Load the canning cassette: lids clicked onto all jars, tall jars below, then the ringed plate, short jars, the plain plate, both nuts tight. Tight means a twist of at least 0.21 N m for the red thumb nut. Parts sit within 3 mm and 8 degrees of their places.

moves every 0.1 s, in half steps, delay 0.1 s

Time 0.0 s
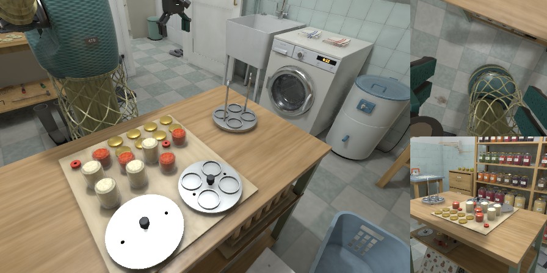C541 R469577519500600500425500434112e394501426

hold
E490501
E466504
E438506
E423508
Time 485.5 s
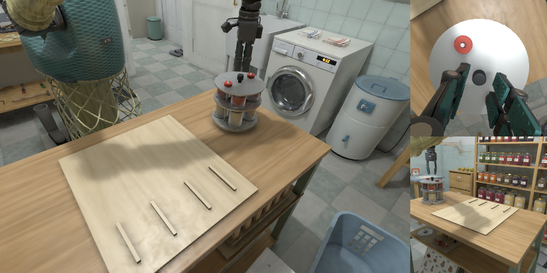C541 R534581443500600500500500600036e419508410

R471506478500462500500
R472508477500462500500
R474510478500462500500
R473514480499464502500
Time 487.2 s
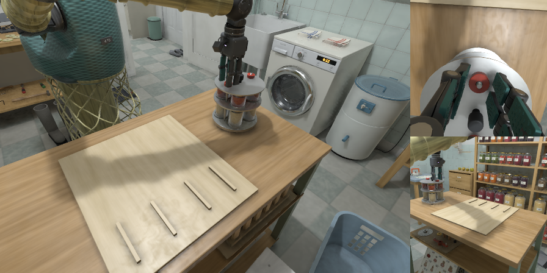C541 R525592435500600501456499590036e412515399

hold
hold
hold
R500498500500500500484
hold
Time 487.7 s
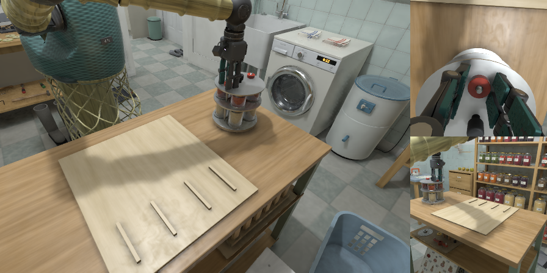C541 R525594435500600501456500590036e412516398

hold
hold
R501500498500516500500
R501500498500544500500
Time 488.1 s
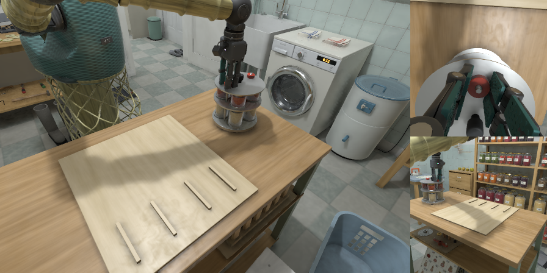C541 R524594435500600501457499590027e412515399

R501500498499564502504
R503500500499570502500
R501500498500562500500
R501500498500544500500
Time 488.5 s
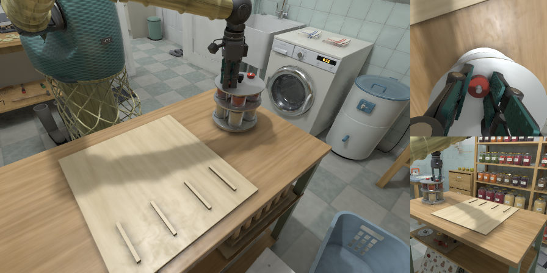C541 R525594435500600501500499600026e412512401

R501500498500530500500
R501500498500526500500
R501500498500526500500
R501500498500526500500
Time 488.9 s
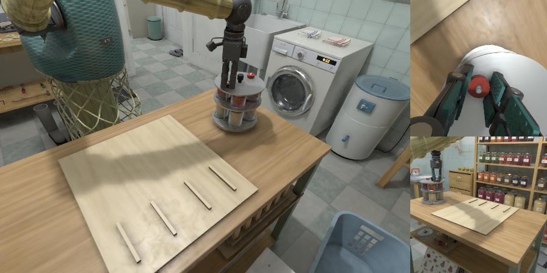C541 R525594435500600501522499598026e412510401

R501500498500526500500
R501500498500526500500
R501500498500526500500
R501500498500524500500
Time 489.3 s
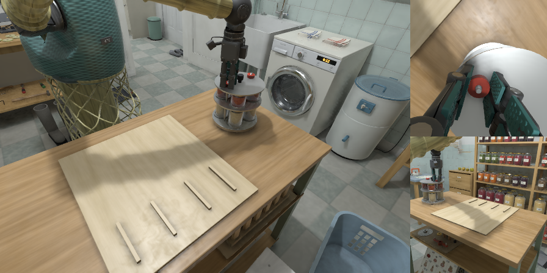C541 R525594435500600500539500592026e412509402

R501500498500524500500
R501500498500526500500
R501500498500526500500
R501500498500526500500
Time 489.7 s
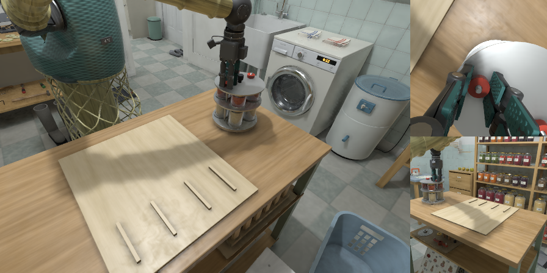C541 R525594435500600501554500584026e412507403

R501500498500526500500
R501500498500526500500
R501500498500526500500
R501500498500526500500
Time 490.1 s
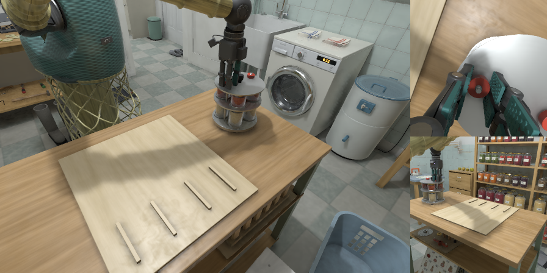C541 R525594435500600501568500573026e412506404

R501500498499526502500
R501500498500526500500
R501500498500526500500
R501500498500526500500
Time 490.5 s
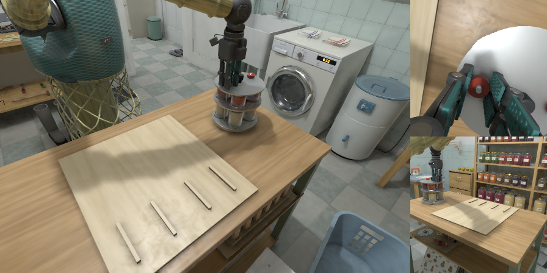C541 R525594435500600501580500560026e412504405

R501500498499526502500
R501500498499526502500
R501500498500526500500
R500500500500498500500
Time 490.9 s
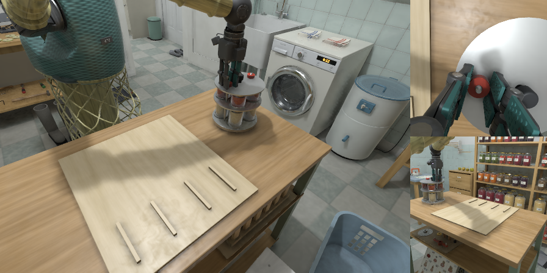C541 R525594435500600501588500548027e412503406

hold
hold
hold
hold
R500500500500522500500
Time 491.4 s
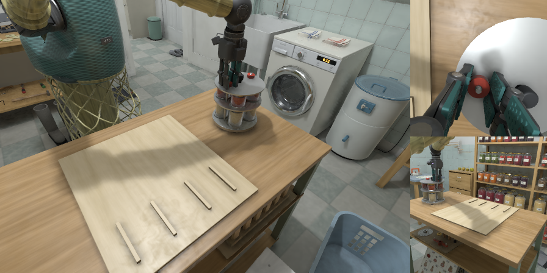C541 R524594435500600501587500549027e412503406

R500500500500546500500
R500500500500556500500
R500500500499556502500
R500500500499554502500
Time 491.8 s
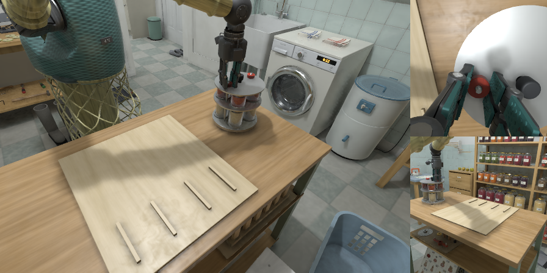C541 R525594435500600501598500519026e413500409

R500500500500552500504
R500500500500544500500
R500500500500534500500
R500500500499522502500
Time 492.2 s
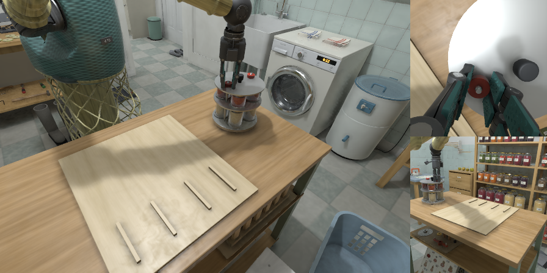C541 R525594435500600501599500486026e413497411

hold
hold
R500500500500504500510
hold
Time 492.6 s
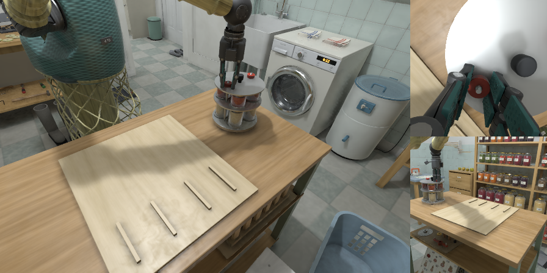C541 R525594435500600501598500480026e413497412

hold
hold
R500496500
R500480500
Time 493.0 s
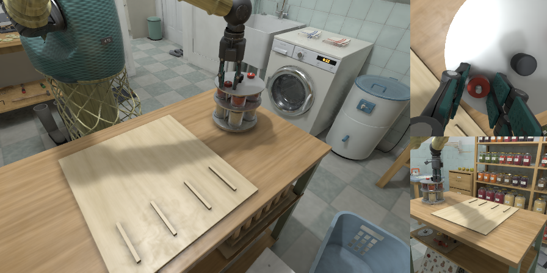C541 R525594435500600501598501479036e413497412

R499460502500500500505
R496436505
R487422510500500500530
R468426520
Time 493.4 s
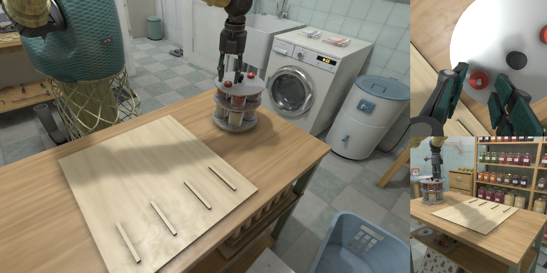C541 R524584436500600501598500479044e410491413

R447438532500500500540
R435456540500500500530
R433472543500500500533
R444486536
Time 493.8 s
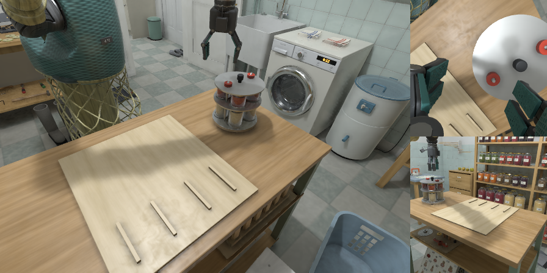C541 R512572443501600500598499479101e399480412

R463492526500500503500
R481496513
hold
hold
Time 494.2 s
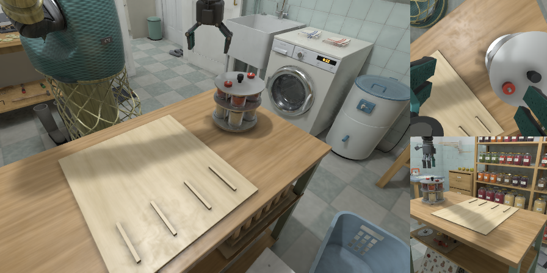C541 R505570447500600500598500479112e395478412

hold
hold
hold
hold
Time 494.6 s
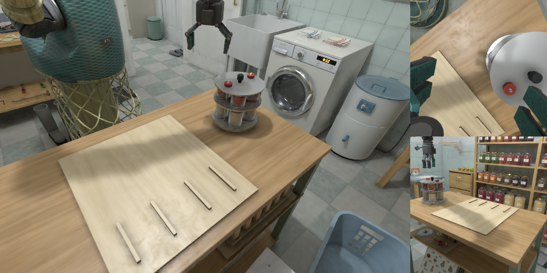C541 R506570447500600500598500479112e396478412

hold
hold
hold
hold
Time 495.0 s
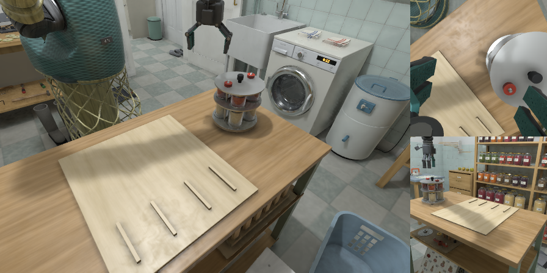C541 R506570447500600500598500479112e396478412

hold
hold
hold
hold
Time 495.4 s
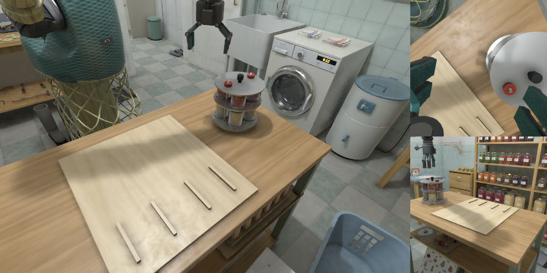C541 R506570447500600500598500479112e396478412

done
